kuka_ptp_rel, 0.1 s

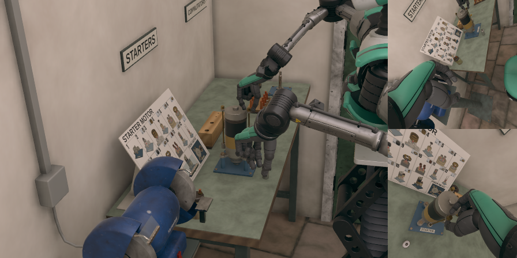R joints 109 60 -121 131 48 -73 96, 423 -194 242, 0 0 -100, 96 -26 0, 9, tips 15 29 124, 15 64 126, 6 44 74, -10 40 66, -21 39 59. L joints 101 120 -89 130 116 -72 -41, 273 370 343, 0 -1 -100, -64 77 -1, 24, tips 15 -27 124, 23 -67 125, 6 -66 125, -10 -41 66, -21 -39 60. Torso joints 392. Base. Camera 74 1404 956, 29 -85 -44, -95 -30 -5

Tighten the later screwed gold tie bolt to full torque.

R: PTP_REL {A1 0.03, A2 0.45, A3 -0.05, A4 0.04, A5 -0.03, A6 0.91, A7 -1.52}
R: GRIP(9.5)
L: GRIP(24.6)
